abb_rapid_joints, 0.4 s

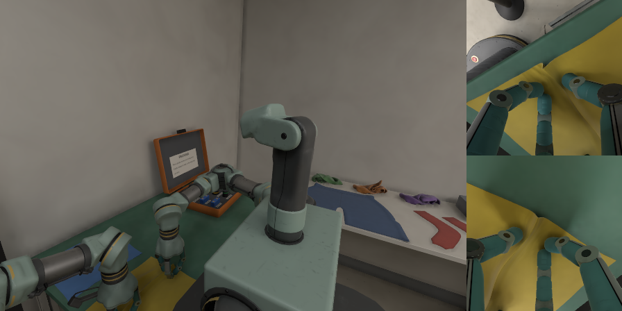R joints 88 29 -97 117 -125 100 57, 410 -93 16, -2 0 -100, -100 -1 2, 22, tips 0 -37 147, 8 4 147, -8 5 146. L joints 96 28 -108 118 -118 88 64, 410 94 17, 0 0 -100, 100 0 0, 19, tips 0 33 148, 8 -5 147, -9 -5 146. Torso joints 330. Base. Camera -47 337 622, 46 -84 -28, -87 -48 4
T_ROB_R: MoveAbsJ [88.1,29.1,-97.3,117.2,-125.1,100.3,57.1], vmax, fine, tool0;
T_ROB_R: g_MoveTo 21.7;
T_ROB_R: Set_thumb [0.0,-37.4,147.2];
T_ROB_R: Set_index [8.2,4.4,147.0];
T_ROB_R: Set_middle [-8.5,4.9,146.5];
T_ROB_L: MoveAbsJ [96.0,27.9,-107.5,118.5,-118.4,88.4,64.3], vmax, fine, tool0;
T_ROB_L: g_MoveTo 18.6;
T_ROB_L: Set_thumb [0.0,32.7,148.5];
T_ROB_L: Set_index [8.1,-4.8,146.7];
T_ROB_L: Set_middle [-8.6,-4.6,146.5];
Set_torso [329.7];
Set_base [0.0,0.0,0.0];

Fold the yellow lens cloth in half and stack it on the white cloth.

T_ROB_R: MoveAbsJ [87.8,29.1,-97.4,117.0,-124.7,100.3,56.8], vmax, fine, tool0;
T_ROB_R: g_MoveTo 19.3;
T_ROB_R: Set_thumb [0.0,-33.7,146.1];
T_ROB_R: Set_index [8.2,4.5,147.1];
T_ROB_R: Set_middle [-8.6,4.8,146.4];
T_ROB_L: MoveAbsJ [95.8,27.9,-107.6,118.5,-118.1,88.5,64.3], vmax, fine, tool0;
T_ROB_L: g_MoveTo 11.2;
T_ROB_L: Set_thumb [0.0,21.7,146.5];
T_ROB_L: Set_index [8.6,-5.1,146.7];
T_ROB_L: Set_middle [-8.8,-4.6,146.5];
Set_base [0.1,-0.2,0.0];
